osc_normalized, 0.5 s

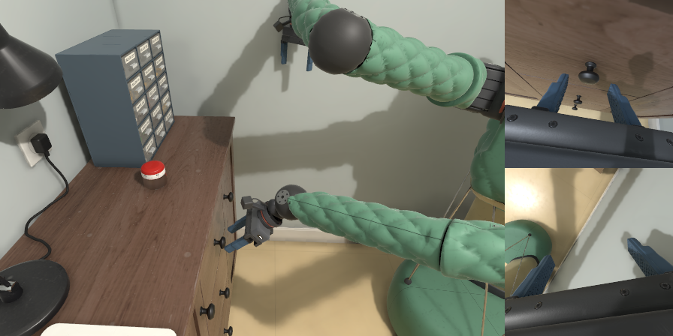R 247 -769 999, 0 0 -100, 0 -100 0, 110. L 768 -515 678, 53 -53 -66, -71 -71 0, 60. Camera 1115 -39 1313, -55 -62 -56, -74 67 0

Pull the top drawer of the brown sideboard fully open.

[-0.004, 0.003, 0.003, 0.000, 0.000, 0.000, -1.00, 0.090, -0.093, -0.118, 0.000, 0.000, 0.000, -0.08]
